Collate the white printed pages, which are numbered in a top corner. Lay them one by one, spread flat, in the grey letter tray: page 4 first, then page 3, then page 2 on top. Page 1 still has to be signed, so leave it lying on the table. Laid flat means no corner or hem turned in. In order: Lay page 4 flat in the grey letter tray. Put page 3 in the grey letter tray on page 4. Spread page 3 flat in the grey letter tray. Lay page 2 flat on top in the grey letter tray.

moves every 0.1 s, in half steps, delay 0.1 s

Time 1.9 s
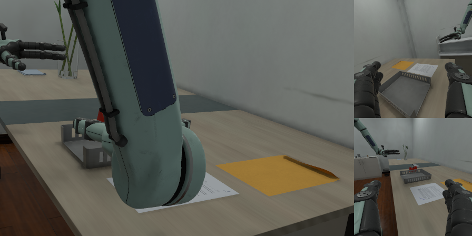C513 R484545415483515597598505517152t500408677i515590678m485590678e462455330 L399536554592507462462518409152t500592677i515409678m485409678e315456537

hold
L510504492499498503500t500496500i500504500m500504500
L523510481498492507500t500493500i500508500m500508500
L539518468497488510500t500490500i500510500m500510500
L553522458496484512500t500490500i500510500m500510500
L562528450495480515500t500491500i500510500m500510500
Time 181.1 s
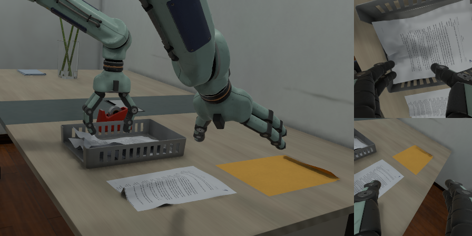C513 R538556456542564564590482460152t500407677i515590678m485590678e472466344 L456584544499600499591502541088t500556677i515445678m485445678e376478532

L510544481
L506544489
L503538497
L500534500
L498528501
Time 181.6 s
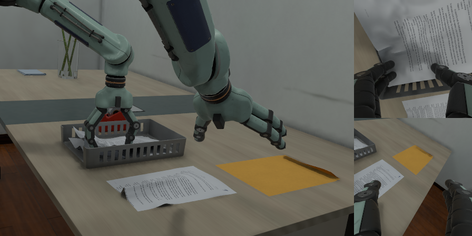C513 R538556456542564564590482460152t500407677i515590678m485590678e472466344 L458595540499600499591502541088t500556677i515445678m485445678e380485531

L499524498
L500520500
L500516500
L500514500
L500510500
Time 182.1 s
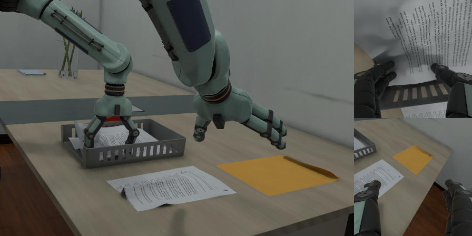C513 R538556456542564564590482460152t500407677i515590678m485590678e472466344 L458600540499600499591502541088t500556677i515445678m485445678e381487532

L500508500
hold
hold
hold
hold
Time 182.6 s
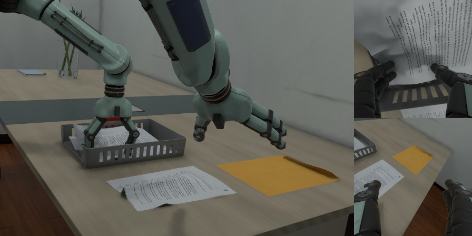C513 R538556456542564564590482460152t500407677i515590678m485590678e472466344 L458601540499600499591501541088t500555676i515445678m485445678e381488532

Li500501500
hold
Lt500501500
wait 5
L500502500
L500496500t500502501
L500490500
L499482498
L499472498i500501500m500501500
L500466500t500495499i500504500m500504500
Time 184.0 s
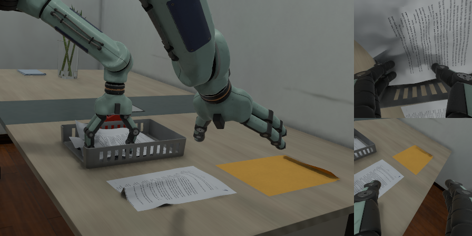C513 R538556456542564564590482460152t500407677i515590678m485590678e472466344 L458597540499600499591501541090t500558677i515446678m485445678e381485531

L501462502t500490499i500508500m500508500
L500458500t500487499i500510500m500509500
L500450500t500503500i500496500m500497500
L500446500
L500448500m500493500
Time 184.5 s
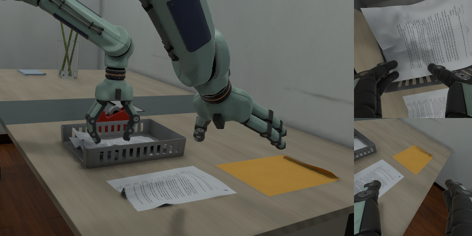C513 R538556456542564564590482460152t500407677i515590678m485590678e472466344 L458587540499600499591501541078t500551677i515450678m485450678e379480531

L498456501e489480500
L498474501
hold
L500500500
L502500499
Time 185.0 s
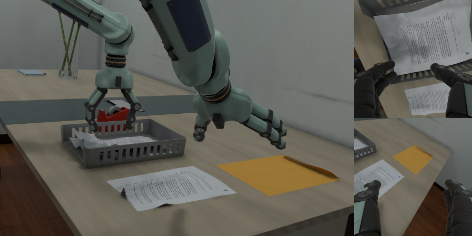C513 R538556456542564564590482460152t500407677i515590678m485590678e472466344 L458579540499600499591501541087t500556677i515446678m485446678e377475530

hold
hold
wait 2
L483498532
L465496565
L456502586
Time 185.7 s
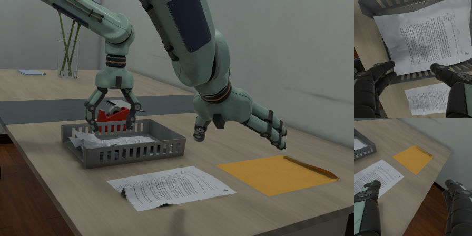C513 R538556455542564564590482460152t500407677i515590678m485590678e472466344 L456579545499600499591502541088t500556677i515446678m485446678e374475532

L458508587
L463516576
L471522558
L480530538
L487534522
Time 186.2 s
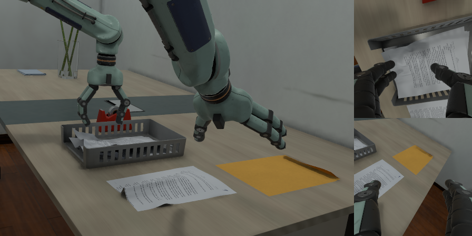C513 R538556456542564564590482460152t500407677i515590678m485590678e472466344 L446582563499600498591502541088t500556677i515446678m485446678e369480537

L492538507
L490542502
L489542500
L489538500
L493536498
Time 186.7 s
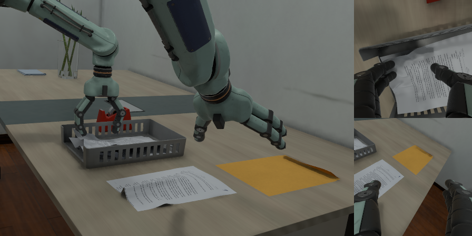C513 R538556456542564564590482460152t500407677i515590678m485590678e472466344 L443593566499600499591502541088t500556677i515446678m485446678e368487540

L493532498
L495526498
L497520497
L499514498
L500510500
